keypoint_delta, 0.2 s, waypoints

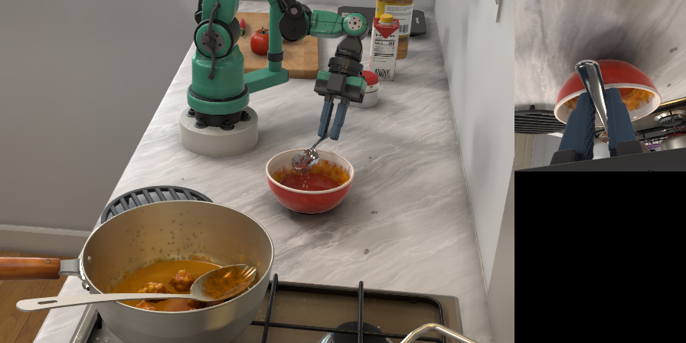R 126 614 1195, -24 81 -54, 91 0 -41, 10. Camera 1606, 1 50 87, 100 -1 0

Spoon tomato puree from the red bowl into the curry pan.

R500485500512506503494506511
